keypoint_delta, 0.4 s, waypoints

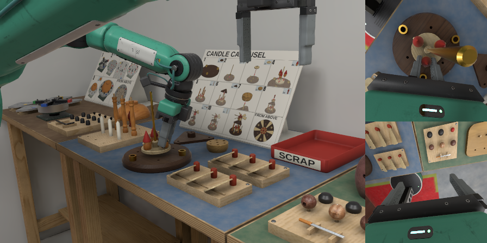R 144 59 638, 0 100 0, 62 0 -78, 110. L -65 302 1000, -32 94 12, 37 0 93, 21. Base. Camera 362, -1 24 97, 100 6 0

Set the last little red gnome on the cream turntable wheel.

R500500500 L500500500506500512496500488 B500500500
